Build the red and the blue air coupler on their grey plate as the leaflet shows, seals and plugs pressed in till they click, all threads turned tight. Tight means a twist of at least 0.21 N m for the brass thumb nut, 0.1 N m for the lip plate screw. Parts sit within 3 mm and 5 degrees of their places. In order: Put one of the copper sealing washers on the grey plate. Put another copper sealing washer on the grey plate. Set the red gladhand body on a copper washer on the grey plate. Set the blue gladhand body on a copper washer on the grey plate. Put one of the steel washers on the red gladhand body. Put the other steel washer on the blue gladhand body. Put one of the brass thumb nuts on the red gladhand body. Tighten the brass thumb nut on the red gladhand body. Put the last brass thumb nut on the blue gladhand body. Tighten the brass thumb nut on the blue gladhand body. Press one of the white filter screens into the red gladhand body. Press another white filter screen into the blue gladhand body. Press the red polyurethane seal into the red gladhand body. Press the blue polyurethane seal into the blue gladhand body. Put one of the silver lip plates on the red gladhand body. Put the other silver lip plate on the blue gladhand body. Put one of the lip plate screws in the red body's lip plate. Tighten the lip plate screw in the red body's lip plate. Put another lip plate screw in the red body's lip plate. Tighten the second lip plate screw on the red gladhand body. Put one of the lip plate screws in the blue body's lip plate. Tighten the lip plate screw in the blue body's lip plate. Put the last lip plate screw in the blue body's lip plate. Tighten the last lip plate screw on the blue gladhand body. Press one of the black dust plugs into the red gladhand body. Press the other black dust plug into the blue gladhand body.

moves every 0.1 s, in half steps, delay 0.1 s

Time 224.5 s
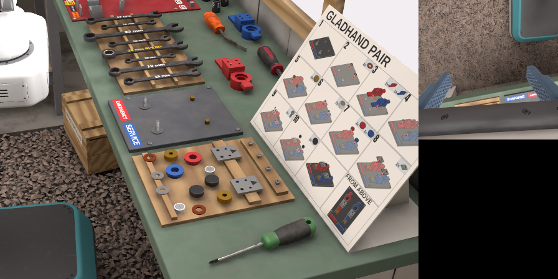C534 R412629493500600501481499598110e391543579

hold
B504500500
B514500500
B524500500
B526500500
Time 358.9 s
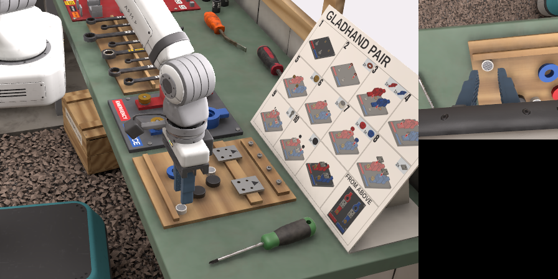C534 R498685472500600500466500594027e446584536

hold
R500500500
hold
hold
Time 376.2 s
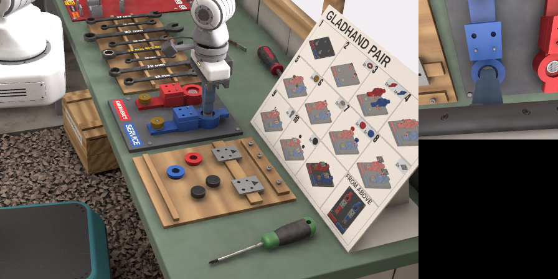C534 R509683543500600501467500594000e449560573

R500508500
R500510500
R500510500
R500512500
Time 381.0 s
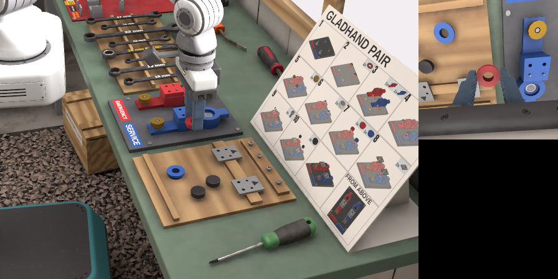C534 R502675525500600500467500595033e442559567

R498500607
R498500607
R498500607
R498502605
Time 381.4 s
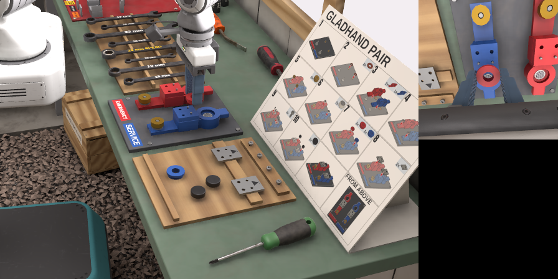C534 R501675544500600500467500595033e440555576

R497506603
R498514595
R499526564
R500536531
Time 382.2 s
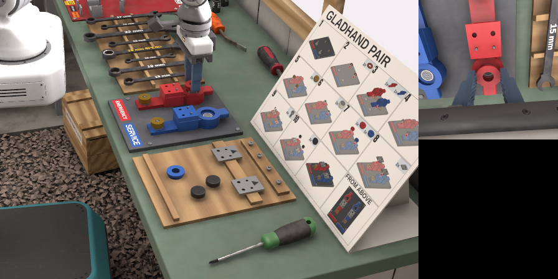C534 R501682567500600500467500595033e442553586

hold
R500500500
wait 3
R500502500
R500506500
R500510500
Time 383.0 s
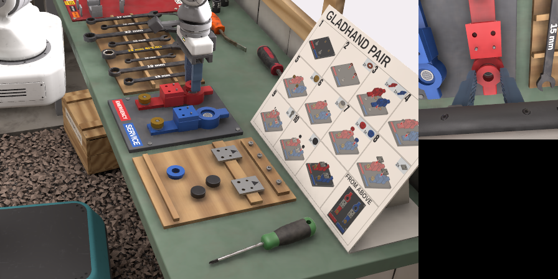C534 R501682567500600500467500595033e442553586

R500510500
R500510498
R500510498
R500512500
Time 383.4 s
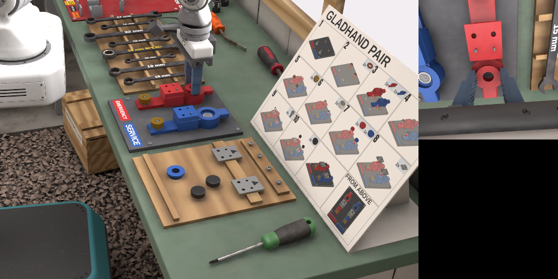C534 R501684567500600500467500595033e444554585

R500516500
R500520500
R500524500
R500528500
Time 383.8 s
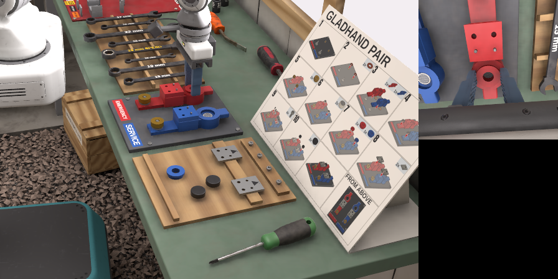C534 R501685567500600501467499595033e444555585

R500530500
hold
hold
R500516500
R500504500500500500510
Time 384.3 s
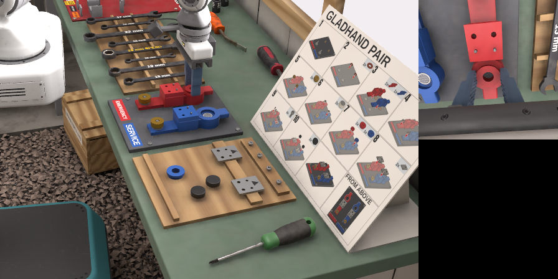C534 R501685567500600500467500595033e444555585

R500502500500500500508
hold
hold
R498500500
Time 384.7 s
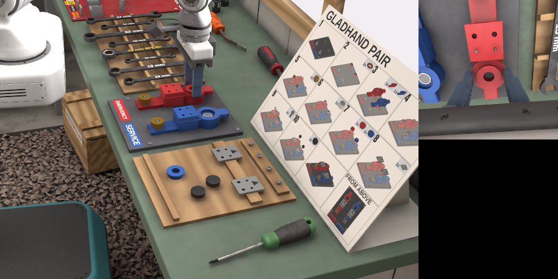C534 R501685567500600500468500595041e444555585

R498494500
R499484496
R497464478
R494454454
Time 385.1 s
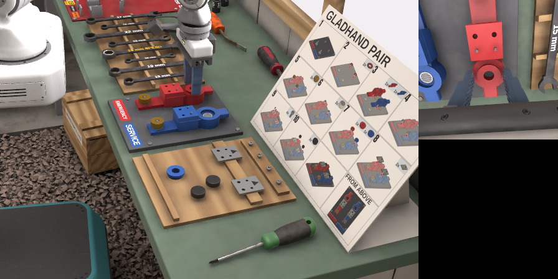C534 R501681565500600500467500595041e441553585

R492466426
R490486406
R491498398
R488500396
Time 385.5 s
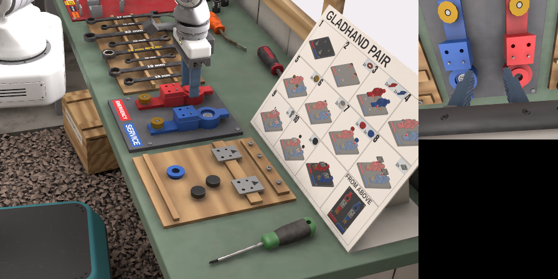C534 R499677547500600501468499595041e439553578

R488500396
R488500396
R489500398
R489500398
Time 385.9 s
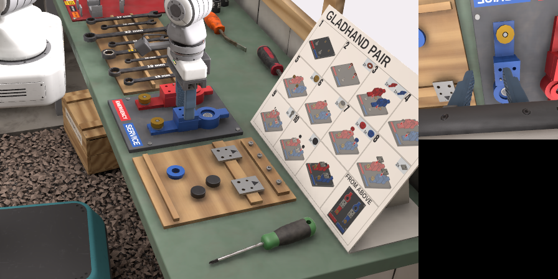C534 R497677528500600501467499595041e440556570

R488500396498500500500
R489502398
R490516406
R491532418
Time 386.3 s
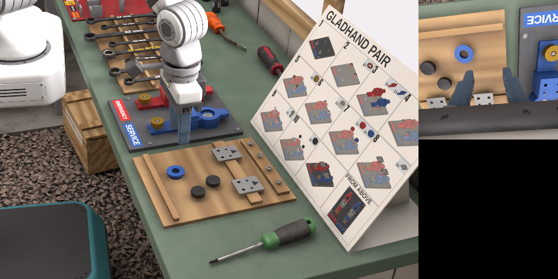C534 R495677507500600501467499595041e440561559

R495542448
R498542480
R500528498
R500512500
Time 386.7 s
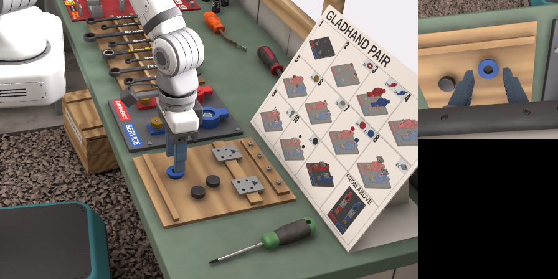C534 R494685498500600501467499595041e443568550

hold
hold
hold
R500510502
R500518502
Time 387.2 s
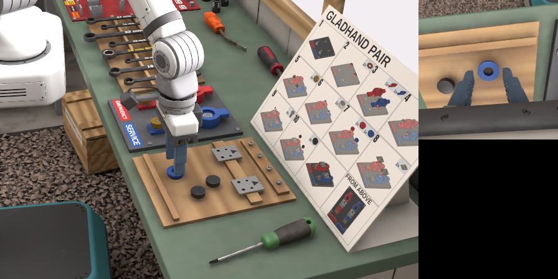C534 R494686498500600500467500595041e444569550

R500522500
R500516500
R500510500
hold
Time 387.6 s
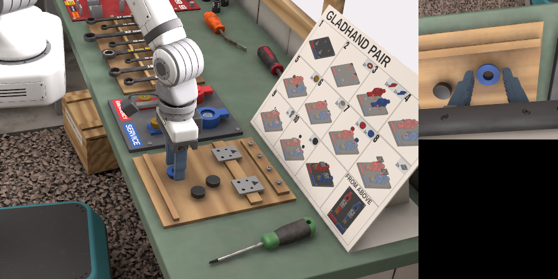C534 R494690498500600500467500595041e445571549

R500500500
R500498500500500500474
hold
R500500500
hold
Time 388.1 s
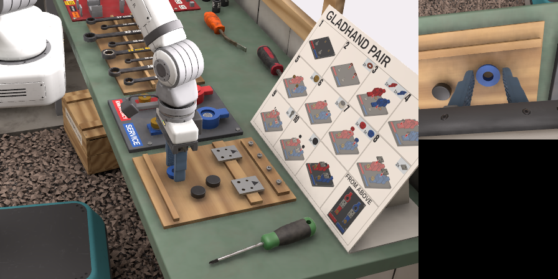C534 R494690498500600500467500595036e445571549

hold
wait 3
R500488500
R500472502
R502444510
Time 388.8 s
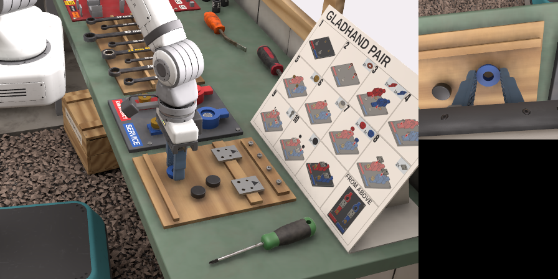C534 R494689498500600500467500595033e444570550

R507426523
R517436552
R527462580
R535484597
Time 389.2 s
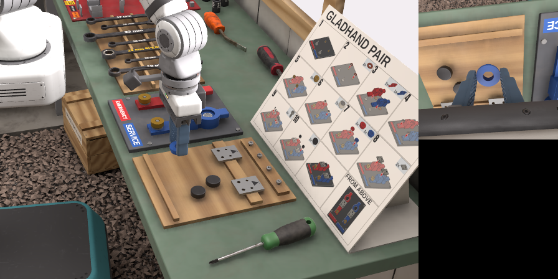C534 R496676505500600500467500595033e441562559

R536494603
R534500603
R534502601
R533506599
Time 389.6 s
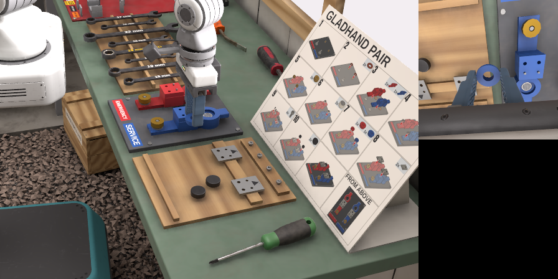C534 R503675527500600500467500595033e443558569

R532514591
R522528563
R511536530
R504530507
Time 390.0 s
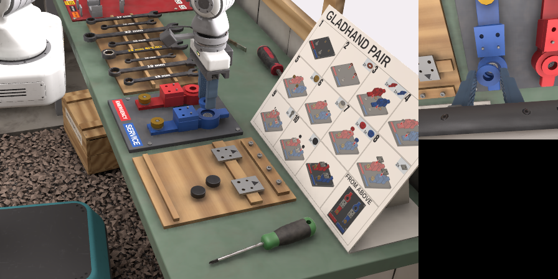C534 R509679543500600500467500595033e447559574

R502514502
hold
R500500500
hold
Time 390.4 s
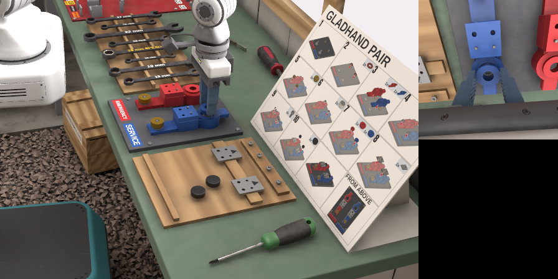C534 R509682543500600500467500595033e448560574

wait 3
R500502500
R500506500
R500510500
R500510500
R500510500
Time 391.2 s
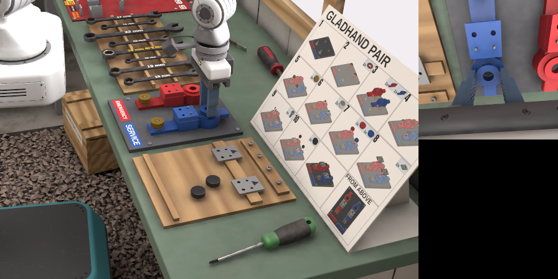C534 R509683543500600500467500595033e449560574

R500512500
R500512500
R500518500
R500522500
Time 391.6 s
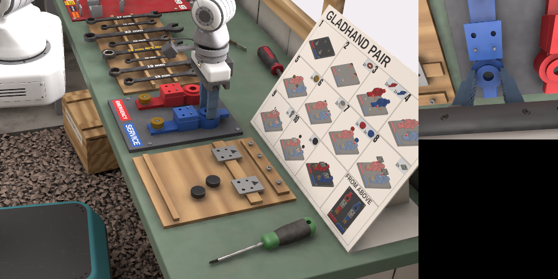C534 R509684543500600500467500595033e450561573

R500526500
R500526500
hold
hold
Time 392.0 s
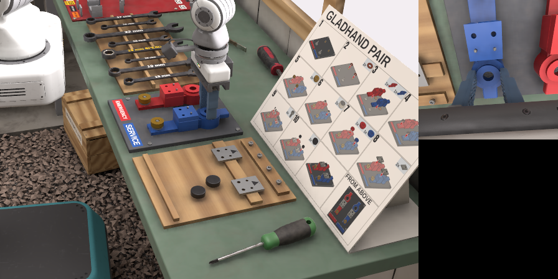C534 R509685543501600500467500595033e450561573

R500514500
R500504500500500502510
R500502500500500500507
R500502500500500500500
hold
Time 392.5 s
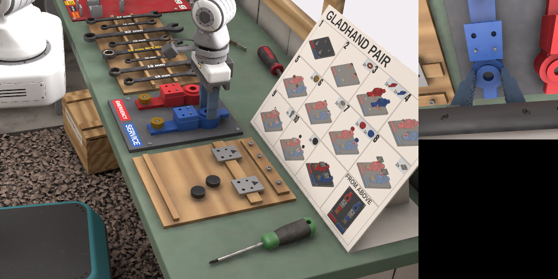C534 R509685543500600500467500595040e449561573

R500498500
R500492500
R500482498
R504466483
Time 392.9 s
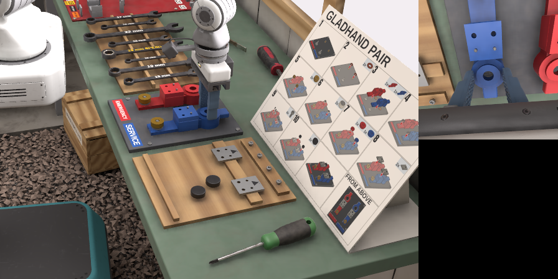C534 R509683543500600500467500595040e449560574

R512456463
R519468437
R524486419500500500508
R528498410
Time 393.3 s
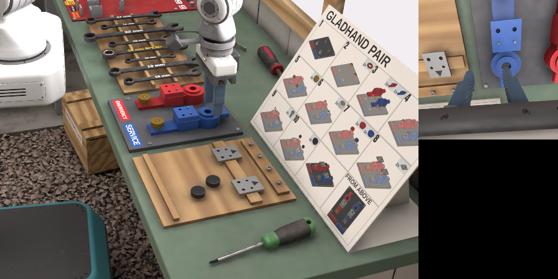C534 R513677531500600501467499595040e449562569

R528502412
R524518421
R519536435
R512544461
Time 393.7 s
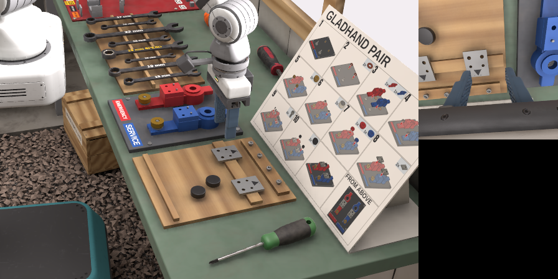C534 R518680515500600501467499594048e454571559

R505538485
R500522498
R500512500
hold
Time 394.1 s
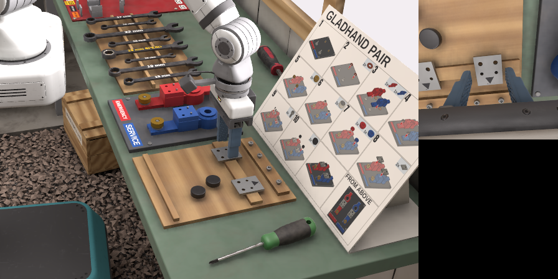C534 R519686513500600501467499595048e456574557

hold
hold
R498506502500498500500
R497514503500496500500
R498518500
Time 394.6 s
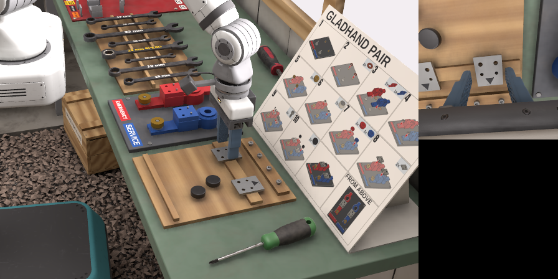C534 R519686513500600500467500594048e457575557

R500516500
R500510500
hold
hold
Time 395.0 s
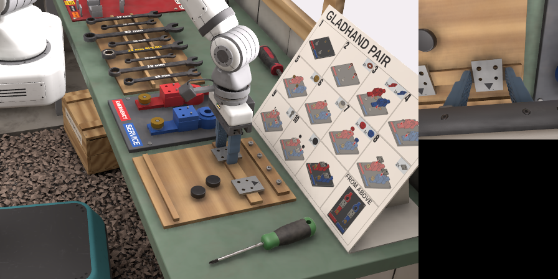C534 R519690513500600501466500594048e457576556

R500500500500500500480
hold
hold
hold
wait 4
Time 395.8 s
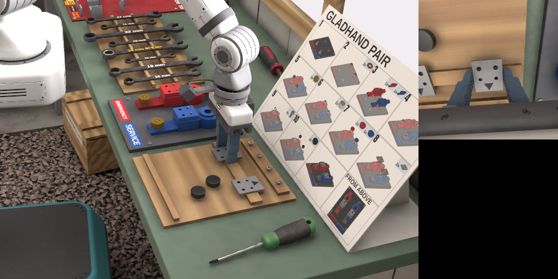C534 R519690513500600501466500594041e457576556

hold
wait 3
R500488500
R498472500
R494448509
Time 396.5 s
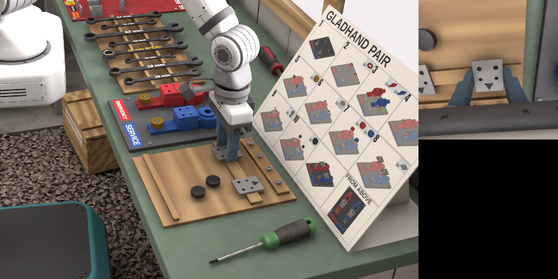C534 R519687513500600501466500594041e457575557

R487432523
R474440549
R458466572
R452486584500502500500
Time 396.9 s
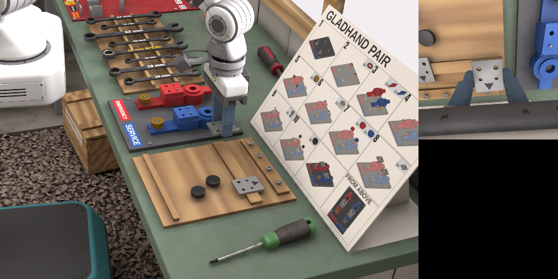C534 R515677520500600500466500594041e452567562

R451496588
R449500588
R449500588
R451498586
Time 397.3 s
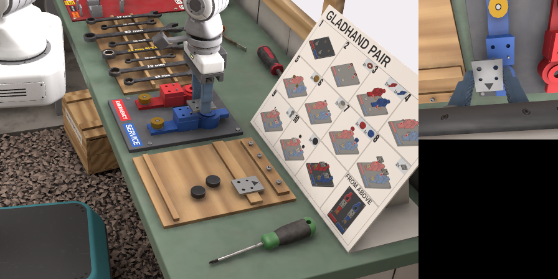C534 R503676541501600500466500594041e442556575

R451500586502502502500
R451500586
R456502581
R467510558500500500500
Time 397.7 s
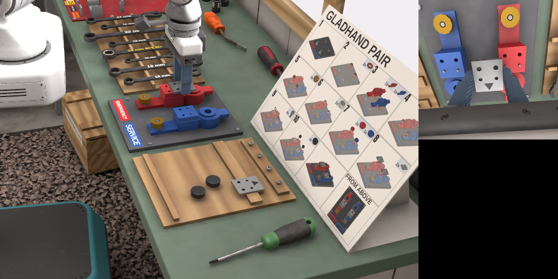C534 R493676559500600500467500595041e434550584

R480518533
R493516514
R499510504
hold
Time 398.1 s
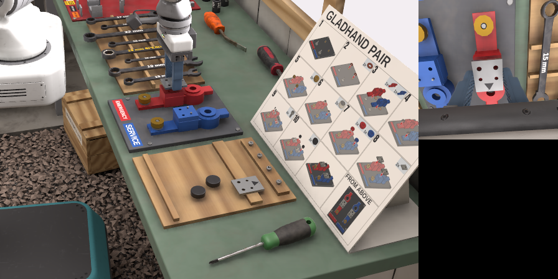C534 R490679563500600500467500595041e434549585

hold
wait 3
R500500500
R498502500
R498504500
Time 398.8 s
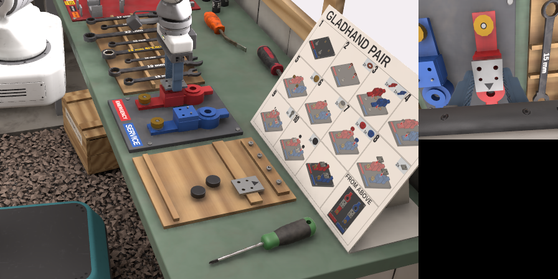C534 R490679563500600500467500595041e434550585

R500508500
R500510500
R500510500
hold
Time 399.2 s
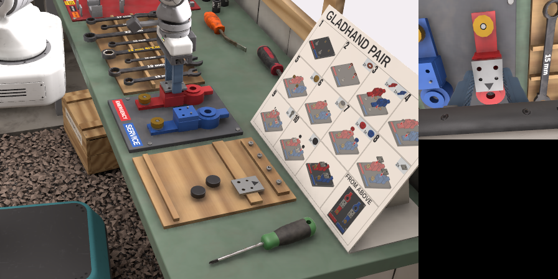C534 R490681563500600500467500595041e436550585

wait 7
R500502500500500500510
R500502500500500500507
hold
hold
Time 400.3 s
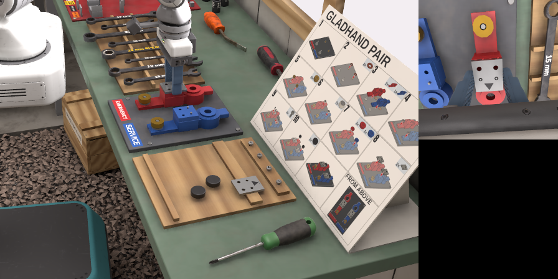C534 R490682563500600500467500595045e436550585

R500500500
hold
R500496500
R500490500
R504480489
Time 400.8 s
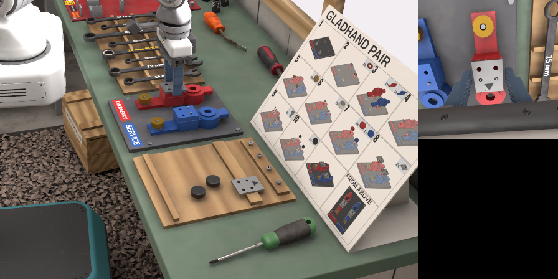C534 R490682563500600500467500595048e435550585

R517474464
R531476436
R542486418
R546496408
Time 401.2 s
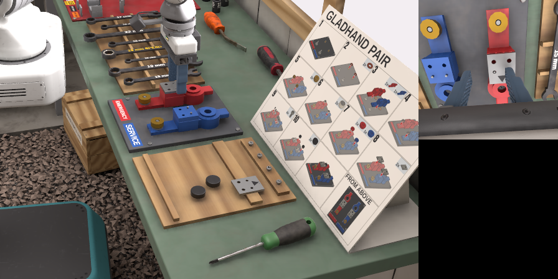C534 R493677556500600500467500594048e435551582

R548498406
R547500404
R546500406
R546500406498498500500
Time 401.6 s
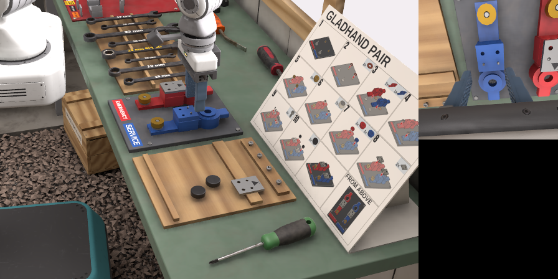C534 R505677534500600501467499595048e445559570

R546500406
R548500406
R548500406500500498500
R548498406
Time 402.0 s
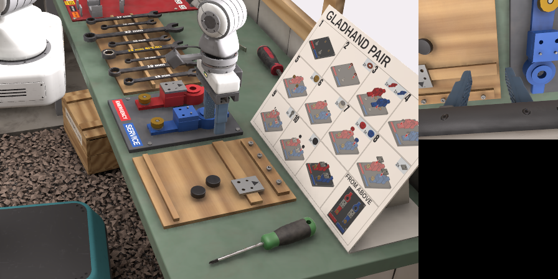C534 R514677515500600501467499594048e452569559

R546500406
R544506409498498500500
R541522416
R534536431
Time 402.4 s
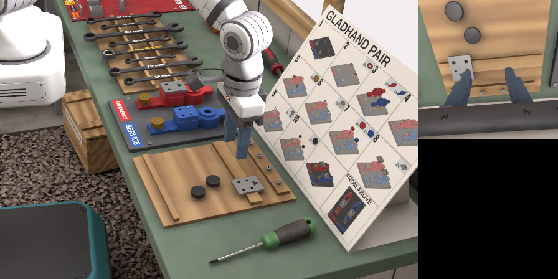C534 R523677498500600501466499594048e457580551

R521544463500500498500
R508538488
R500522498
hold
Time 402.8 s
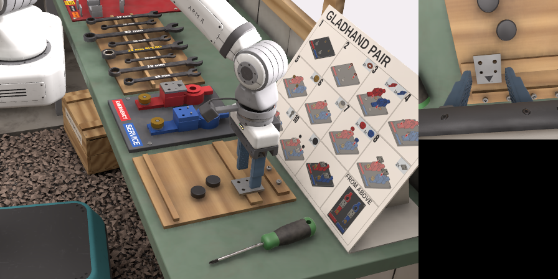C534 R528686488500600501466499594048e462592544

R500502500
hold
hold
R500498500
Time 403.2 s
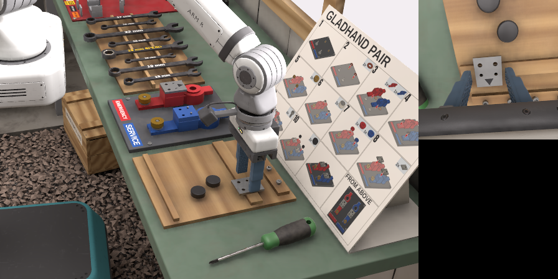C534 R528686488500600500466500594048e462592544

hold
hold
R500506500
R500514500
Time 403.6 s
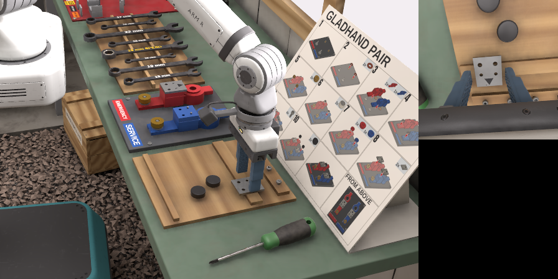C534 R528687488500600500466500594048e462592544

R500518500
R500516500
R500510502
hold
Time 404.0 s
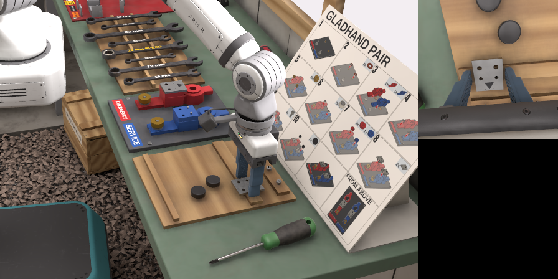C534 R528690488500600500466500594048e463594543

R500500500
R500500500500500500480
hold
R500500500
